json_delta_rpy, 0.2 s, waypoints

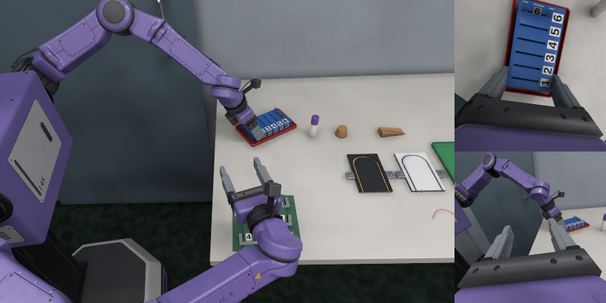R 580 -98 185, -18 98 2, 98 18 -1, 70. L 663 203 29, 38 15 -91, 38 -93 0, 82. Camera 511 -571 746, 6 69 -72, 99 -13 -4

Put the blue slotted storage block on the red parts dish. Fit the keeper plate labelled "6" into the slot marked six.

{"right": {"position": {"x": -0.1, "y": 0.1, "z": 0.1}}, "left": {"position": {"x": 0.2, "y": -0.1, "z": -0.2}, "grip": 0.99}}
